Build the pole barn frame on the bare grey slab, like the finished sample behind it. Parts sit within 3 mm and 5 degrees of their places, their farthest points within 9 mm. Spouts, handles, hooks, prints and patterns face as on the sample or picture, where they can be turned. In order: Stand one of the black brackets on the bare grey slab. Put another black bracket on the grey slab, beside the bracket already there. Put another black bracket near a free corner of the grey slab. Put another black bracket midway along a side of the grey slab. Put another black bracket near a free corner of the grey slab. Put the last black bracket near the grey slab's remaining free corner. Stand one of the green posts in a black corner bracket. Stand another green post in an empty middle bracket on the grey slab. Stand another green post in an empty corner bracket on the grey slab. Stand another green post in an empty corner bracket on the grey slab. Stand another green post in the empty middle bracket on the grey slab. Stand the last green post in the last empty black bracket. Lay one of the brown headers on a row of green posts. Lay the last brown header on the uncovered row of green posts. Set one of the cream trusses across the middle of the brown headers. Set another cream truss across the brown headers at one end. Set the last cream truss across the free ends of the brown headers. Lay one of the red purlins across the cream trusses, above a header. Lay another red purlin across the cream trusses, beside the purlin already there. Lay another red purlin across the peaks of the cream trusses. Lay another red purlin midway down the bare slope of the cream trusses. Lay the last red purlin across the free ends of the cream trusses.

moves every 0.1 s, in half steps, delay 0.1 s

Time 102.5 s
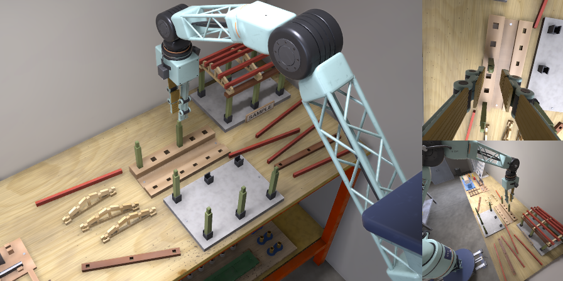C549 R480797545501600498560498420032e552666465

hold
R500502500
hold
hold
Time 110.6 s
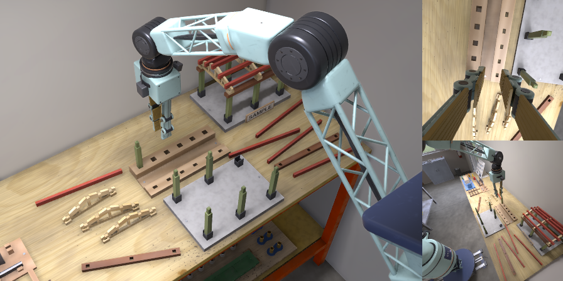C549 R462787517501600500560499420032e545658447

R409538520
R432548515
R459546509
R481536506
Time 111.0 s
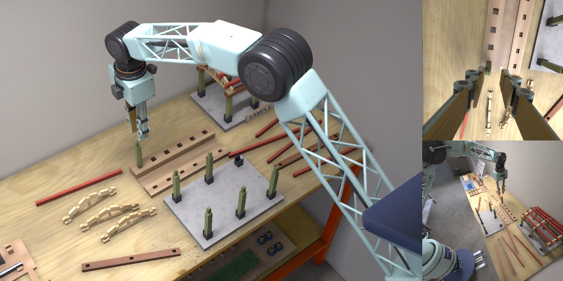C549 R448795520502600500560499420032e534670452

R494524501
R500510500
hold
hold
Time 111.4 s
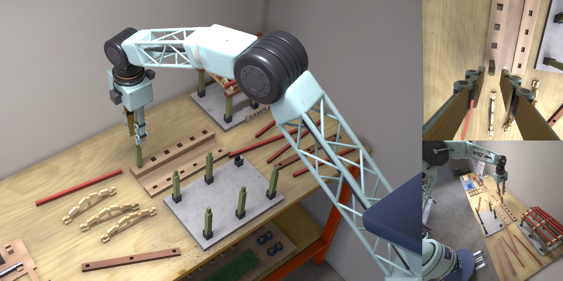C549 R447798520500600500560500420032e534671452

hold
R498512499
R497524500
R497542500
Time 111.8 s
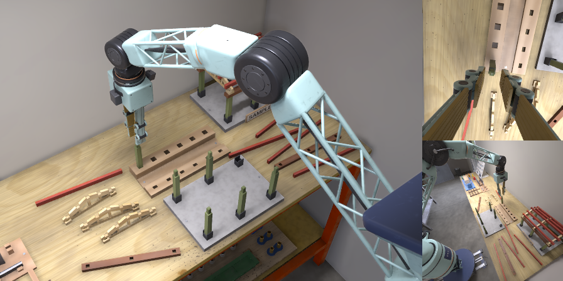C549 R447800520500600500560500420032e533671453

R497554500
R497556500
R500546500500500500500
R500530500
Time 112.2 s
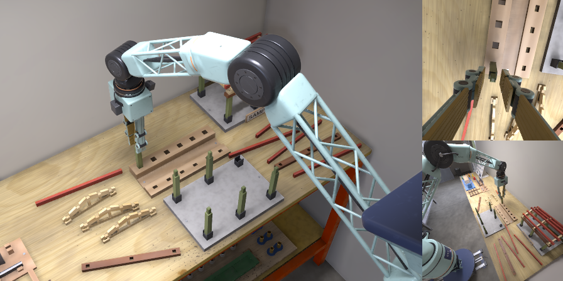C549 R446811520500600500560500420032e530676455

R500520500
hold
hold
hold
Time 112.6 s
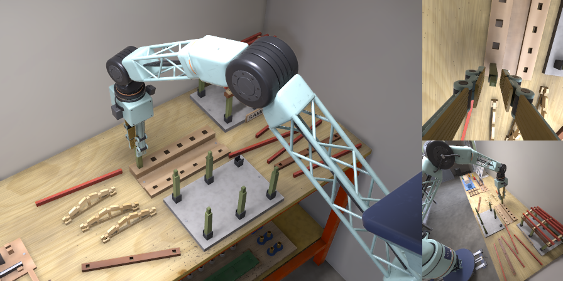C549 R446814520500600500560500420032e530677455

R500500500500500500468
hold
hold
hold
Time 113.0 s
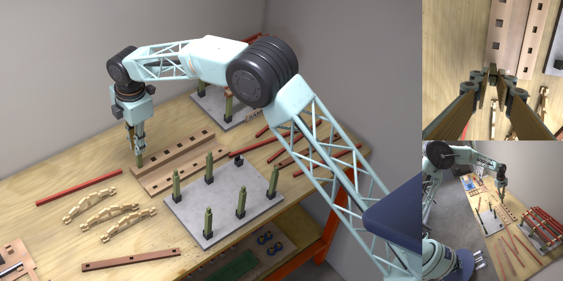C549 R446814520500600500560500420015e530677455

hold
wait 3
R500486500
R500468500
R503448500
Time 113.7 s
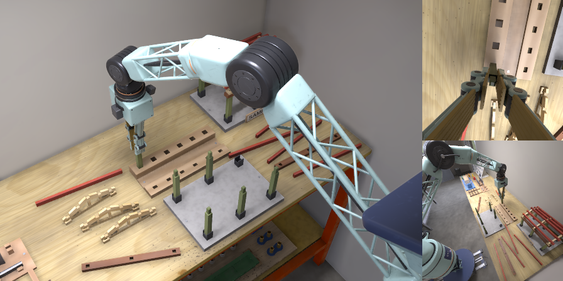C549 R446812520500600500560500420014e531675455

R507438500
R530432502
R558434505
R587452509
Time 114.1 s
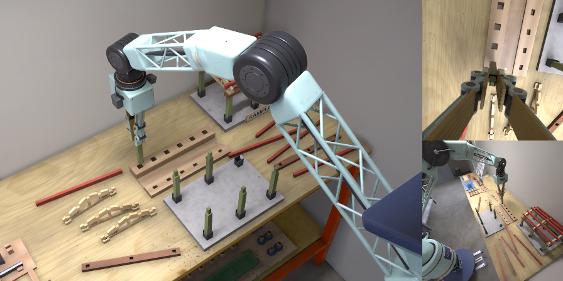C549 R450799521500600501560501420014e538667452

R605466509
R612482509
R613488508
R615492509
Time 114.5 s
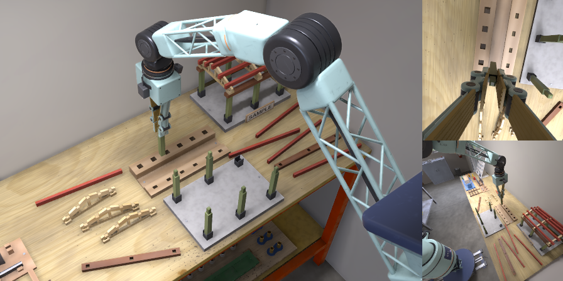C549 R472793522498600501560502420014e553654450

R615492509
R615492509
R613494511
R615494509
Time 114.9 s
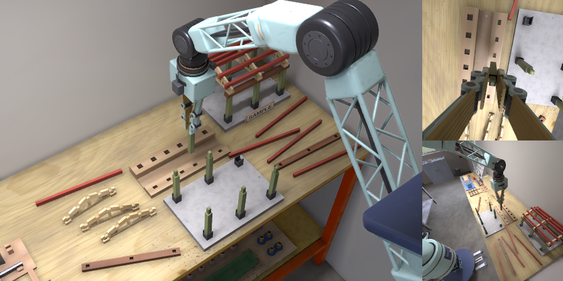C549 R496791524498600501560501420014e568645448

R613496511
R613506508
R606516510
R586532508
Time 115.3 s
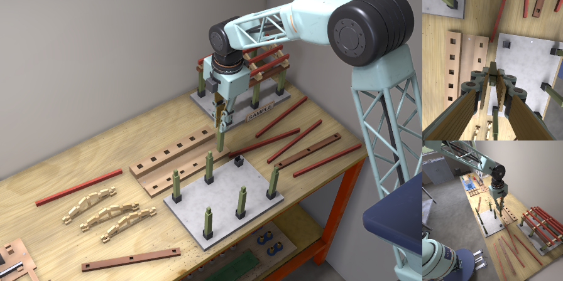C549 R520791526498600500560501420014e580639448

R563542506
R532542503
R513530502
R502514501
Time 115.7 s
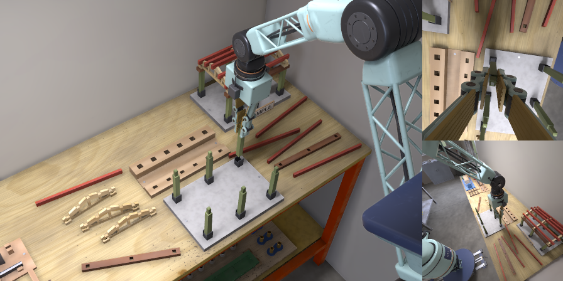C549 R532799527499600500560500420014e582640451

hold
hold
hold
R497504500
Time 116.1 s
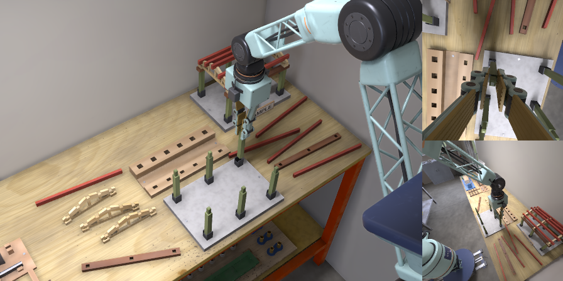C549 R532800527500600500560500420014e582641451

R497508500
R497510500
R498508499
R500508500
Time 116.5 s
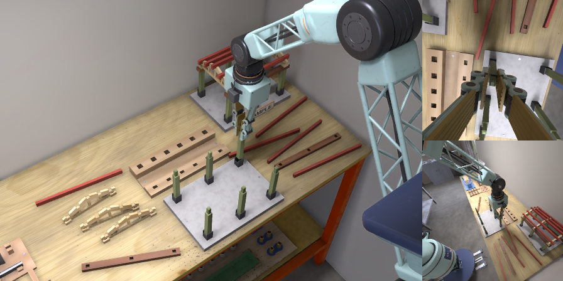C549 R531802527500600500560500420014e581641452

R500510500
R500514500
R500518500
R500520500
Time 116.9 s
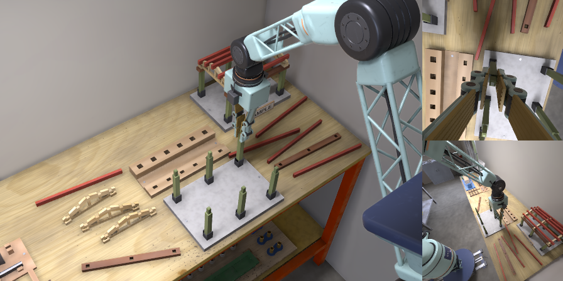C549 R531804527500600500560500420014e580642453

R500520500
R500518500
R500518500
R500516500
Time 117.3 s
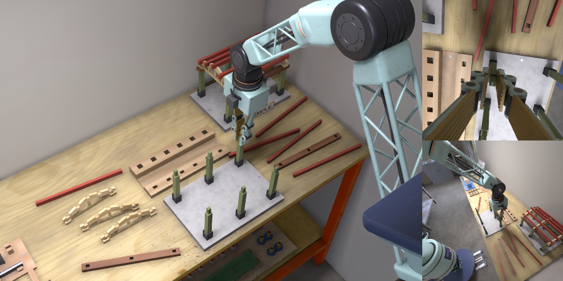C549 R531808527500600500560500420014e579644455

R500512500
R500506500
hold
hold
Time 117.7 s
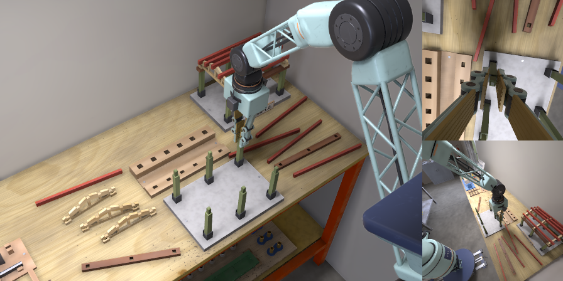C549 R531810527500600500560500420014e579644455

R500506500500500500514
hold
hold
hold
